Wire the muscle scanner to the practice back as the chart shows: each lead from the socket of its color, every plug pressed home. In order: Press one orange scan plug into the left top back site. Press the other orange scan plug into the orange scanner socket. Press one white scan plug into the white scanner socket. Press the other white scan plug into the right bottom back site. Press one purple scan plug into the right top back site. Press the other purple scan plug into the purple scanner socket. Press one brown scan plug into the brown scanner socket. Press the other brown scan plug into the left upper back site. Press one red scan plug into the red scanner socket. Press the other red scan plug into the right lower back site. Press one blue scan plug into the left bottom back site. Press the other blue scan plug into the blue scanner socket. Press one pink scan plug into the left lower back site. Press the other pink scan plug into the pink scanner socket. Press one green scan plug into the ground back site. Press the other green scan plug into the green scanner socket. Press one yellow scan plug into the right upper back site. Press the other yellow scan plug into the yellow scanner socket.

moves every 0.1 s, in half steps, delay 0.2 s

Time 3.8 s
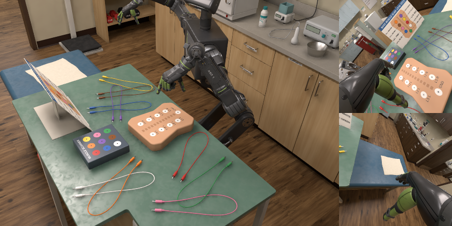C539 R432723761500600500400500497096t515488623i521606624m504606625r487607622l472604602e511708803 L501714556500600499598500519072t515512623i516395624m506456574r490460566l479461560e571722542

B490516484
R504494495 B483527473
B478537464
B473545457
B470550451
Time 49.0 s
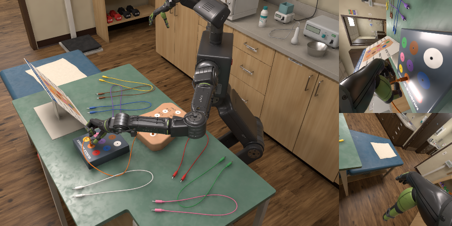C539 R482723754500600500406500534096t515488623i521606624m504606625r487607622l472604602e571708765 L412753520432568474536500407009t518470606i518435607m507456574r490460566l479461559e525719501

L513426506
L503446503i499497502
L499472502t500502501m500500501
L500490500
hold
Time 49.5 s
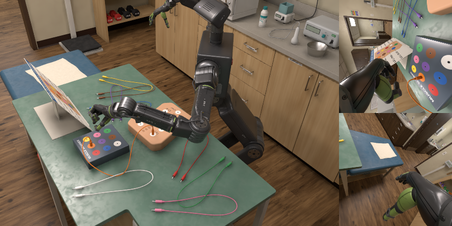C539 R482723754500600500406500534096t515488623i521606624m504606625r487607622l472604602e571708765 L417735521432568473536500407008t518470606i518436607m506456574r490460566l478461559e527721501

hold
hold
hold
B498500496
B491502485
B482504471
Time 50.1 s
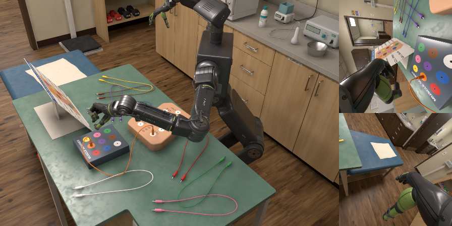C539 R482723754500600500406500534096t515488623i521606624m504606625r487607622l472604602e571708765 L417734521432568473536500407009t518470607i518436608m506456574r490460566l478461560e527721501

B473506457
B466508446
B460510437
B457511431
B456512428
